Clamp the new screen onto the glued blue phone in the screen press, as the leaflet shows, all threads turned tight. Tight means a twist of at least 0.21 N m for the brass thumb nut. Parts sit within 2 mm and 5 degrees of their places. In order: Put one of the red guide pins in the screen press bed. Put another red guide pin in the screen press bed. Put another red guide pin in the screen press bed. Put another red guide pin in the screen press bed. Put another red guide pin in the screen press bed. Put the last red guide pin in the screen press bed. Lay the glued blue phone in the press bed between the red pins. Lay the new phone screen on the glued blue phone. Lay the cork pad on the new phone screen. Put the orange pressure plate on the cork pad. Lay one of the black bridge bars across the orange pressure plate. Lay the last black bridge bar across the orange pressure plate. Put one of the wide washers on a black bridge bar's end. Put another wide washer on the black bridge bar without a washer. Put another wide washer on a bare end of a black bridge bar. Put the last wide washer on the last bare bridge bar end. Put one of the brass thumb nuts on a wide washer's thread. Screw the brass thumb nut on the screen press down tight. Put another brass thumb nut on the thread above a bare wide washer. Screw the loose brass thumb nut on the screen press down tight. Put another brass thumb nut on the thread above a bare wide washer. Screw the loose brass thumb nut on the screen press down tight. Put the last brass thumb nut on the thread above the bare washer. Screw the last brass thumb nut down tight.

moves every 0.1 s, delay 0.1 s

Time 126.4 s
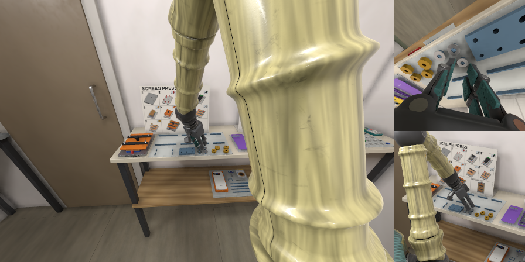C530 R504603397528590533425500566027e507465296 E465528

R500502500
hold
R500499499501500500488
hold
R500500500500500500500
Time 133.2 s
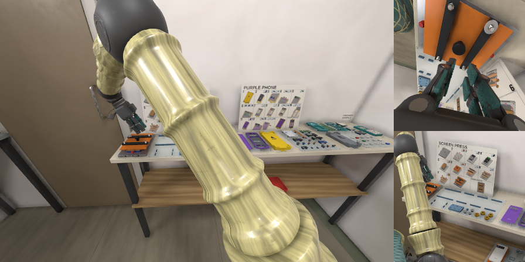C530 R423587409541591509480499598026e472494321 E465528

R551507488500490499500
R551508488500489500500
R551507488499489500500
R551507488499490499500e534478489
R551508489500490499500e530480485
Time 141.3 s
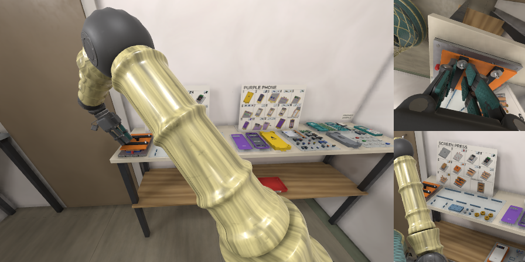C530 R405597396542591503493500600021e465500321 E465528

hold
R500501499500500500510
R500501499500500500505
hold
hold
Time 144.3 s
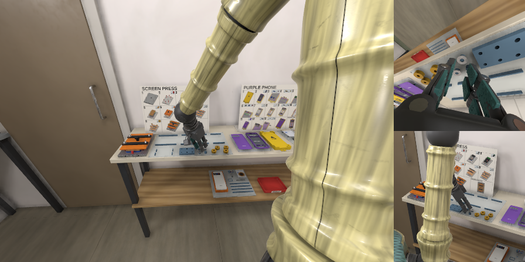C530 R504601389528590533425499566026e539463303 E465528

hold
hold
R499501500
R499504500
R500506500
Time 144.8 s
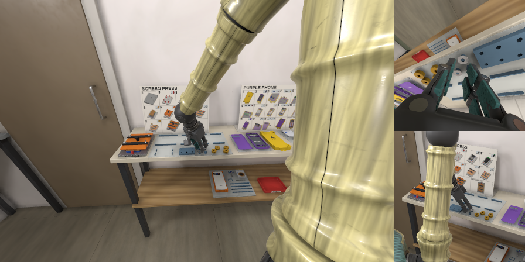C530 R504601389528590533425499566026e538463303 E465528

R500507499
R500506499
R500503500
R500501500
hold
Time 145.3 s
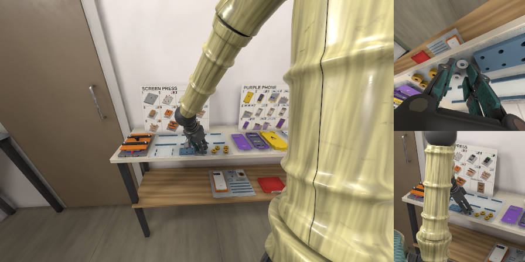C530 R504604389528590533425500566026e536463304 E465528

R499500499500500500489
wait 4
R500500500500500500493
hold
hold
R500493500
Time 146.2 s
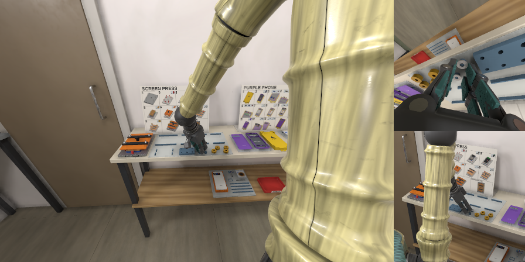C530 R504604389528590533425500566021e536463304 E465528

R498486501500500500504e510498494
R490480503500503500500e507498496
R480479507500506500500e496500500
R465483513500510500500e477504508
R454489517500514500500e462509516
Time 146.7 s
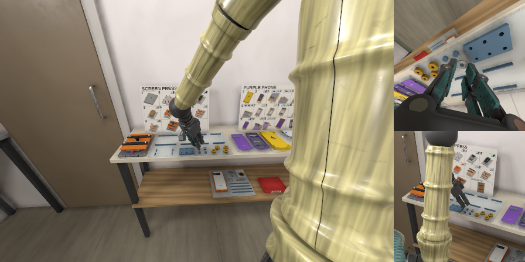C530 R498596391530590531429499571021e537463303 E465528

R448493519500516500500e454513520
R447495520500516500500e453515521
R448495520501516500500e454518521
R448496519501516500500e455520520
R448496519500516500500e456522519
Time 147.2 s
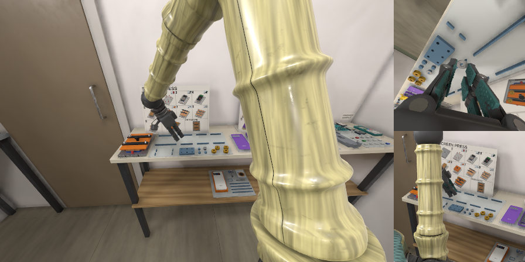C530 R470592401538590520454500589021e514470313 E465528

R447495519500516501500e457525519
R448495519500516501500e459527519
R448495519501516500500e459530520
R452499518501514500500
R458505516500512500500
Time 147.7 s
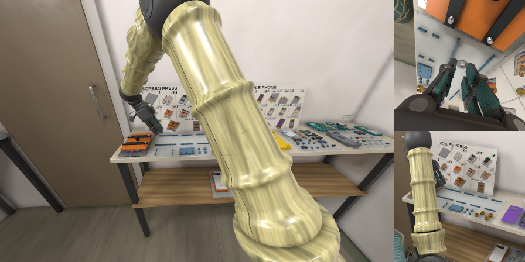C530 R442590411542590507482500598021e491484324 E465528

R472508511500509500500
R485508506501505500500
R495504502
hold
hold
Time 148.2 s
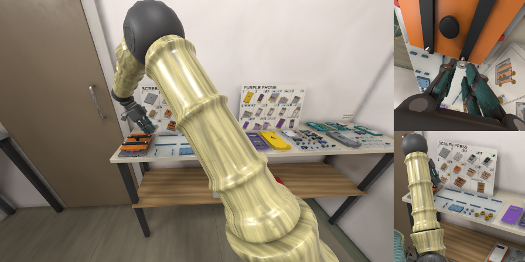C530 R431593415543590503494500600021e479495330 E465528

hold
R500501500
R500503500500500501500
R500504500
R500503500
R500502499
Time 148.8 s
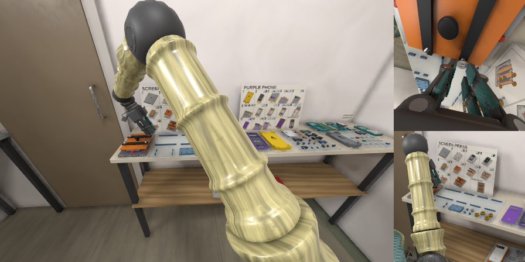C530 R431594416542591503494500600021e480495330 E465528

hold
R500501500
R500502500
R500504500
R500505499
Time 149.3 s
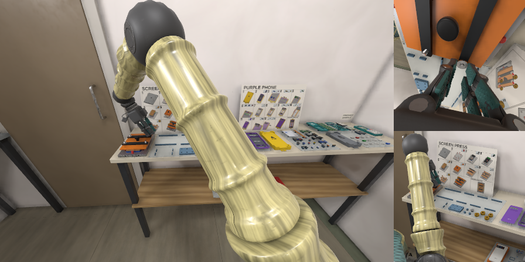C530 R431595415542591503493500600021e479495330 E465528

R500505499
R500504500
hold
hold
R500501500500500500510
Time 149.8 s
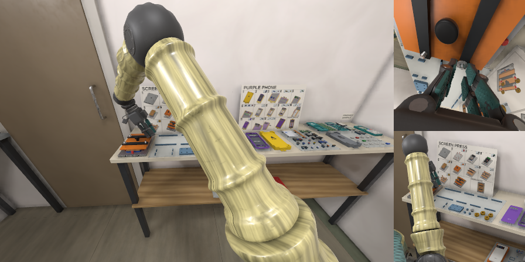C530 R431597415542591503493500600021e479496331 E465528

R500501500500500500505
hold
hold
R500497500
R500492500e505498501
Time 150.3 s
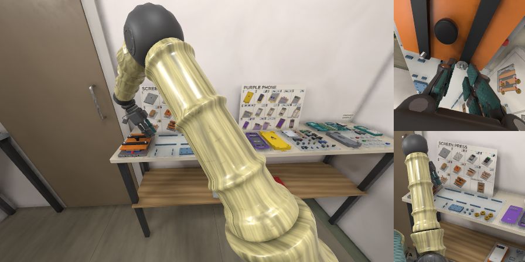C530 R431597415542591503493500600026e479496331 E465528

R504486499500499500500
R512482497500497500500
R522483494500494500500
R534490492500491500500
R543499490500488500500e533473488
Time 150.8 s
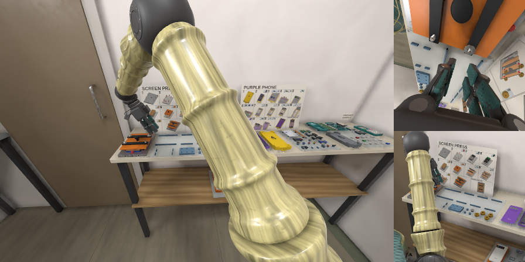C530 R436590414542591505489500599026e484490328 E465528

R547505489500487500500e536474489
R549506488500487500500e537476488
R549507488500486500500
R548507489500486500500
R548507489500487499500e536483489
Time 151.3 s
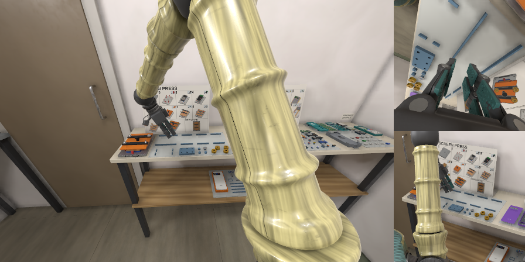C530 R464593408539591517462499593026e503477321 E465528

R548507489500487499500
R548508489500487500500
R548507488500487500500e538488488
R548507488500486499500e540489488
R548507489500487499500
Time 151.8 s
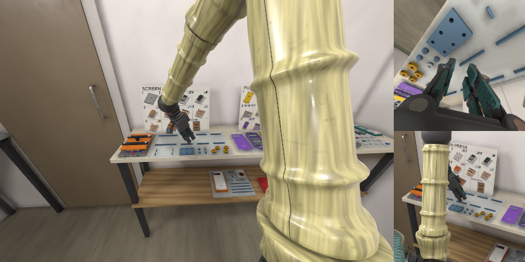C530 R490597402534590526440499580026e524468314 E465528

R545507489500488500500
R539506490500489500500e533494489
R529504492500492499500e525496492
R517503496500495499500e514498496
R506501498e505499498
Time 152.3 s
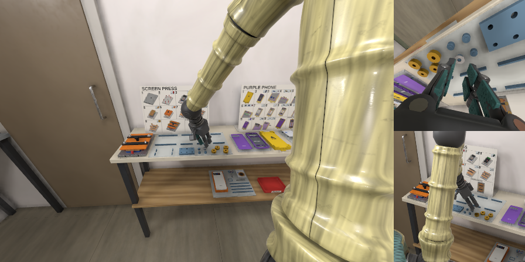C530 R511601397528590533426499567026e542464308 E465528

Re500500499
hold
R500500500
hold
R500502500
R500505500
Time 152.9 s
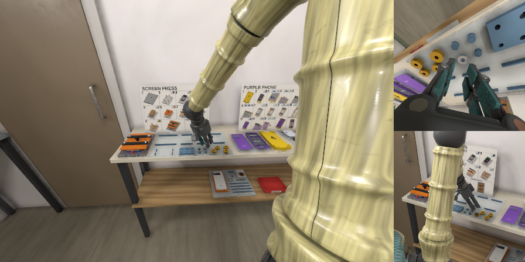C530 R512601397528590533425499566026e543464307 E465528

R500507500
R500506499
R500504499
R499503500
hold
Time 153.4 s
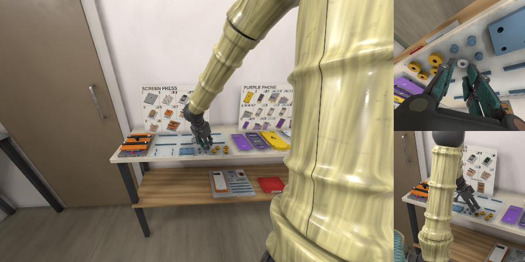C530 R512603397528590533425499566026e541465308 E465528

hold
R500499499500500500489
hold
hold
hold
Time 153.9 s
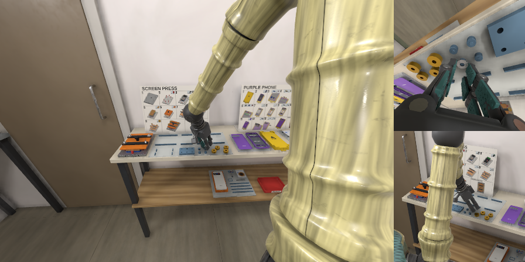C530 R512604397528590533425499566021e540465309 E465528

hold
R500500500500500500493
hold
hold
R499494500
R497487500
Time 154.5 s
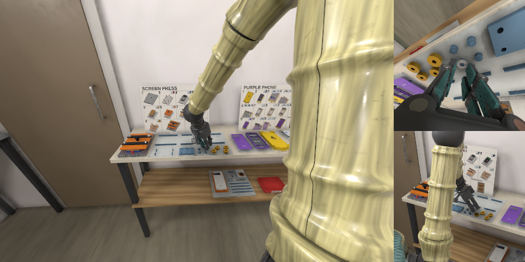C530 R512604397528590533425499566021e540465309 E465528

R489481499500503500500
R479479500500507500500e494498496
R463484501500511500500e478501503
R452491501500513500500e462505507
R446495500500515500500e453508508
